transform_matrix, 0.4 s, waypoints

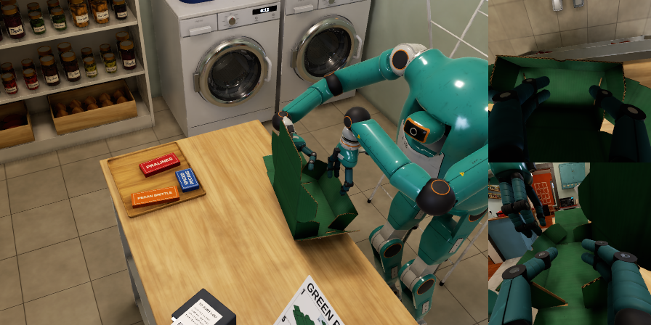R 468 -133 943, 19 98 -9, 98 -20 -9, 36, tips 0 -27 146, 12 26 147, -12 26 147. L 414 -10 968, 10 -4 -99, 19 98 -2, 60, tips 0 39 146, 12 -38 147, -12 -38 147. Base. Camera 1157 926 2044, -32 -69 -65, -91 41 0
right matrix: 0.105 0.975 0.194 0.468 0.066 -0.201 0.977 -0.133 0.992 -0.090 -0.085 0.943; gripper: 0.036; thumb: 0.000 -0.027 0.146; index: 0.012 0.026 0.147; middle: -0.012 0.026 0.147
left matrix: -0.977 0.192 0.095 0.414 0.189 0.981 -0.036 -0.010 -0.100 -0.017 -0.995 0.968; gripper: 0.060; thumb: 0.000 0.039 0.146; index: 0.012 -0.038 0.147; middle: -0.012 -0.038 0.147
base: 0.000 0.000 0.000

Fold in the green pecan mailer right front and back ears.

right matrix: 0.118 0.974 0.192 0.469 0.062 -0.200 0.978 -0.134 0.991 -0.103 -0.084 0.938; gripper: 0.037; thumb: 0.000 -0.026 0.146; middle: -0.012 0.027 0.147
left matrix: -0.973 0.192 0.126 0.356 0.188 0.981 -0.038 -0.023 -0.131 -0.013 -0.991 0.923
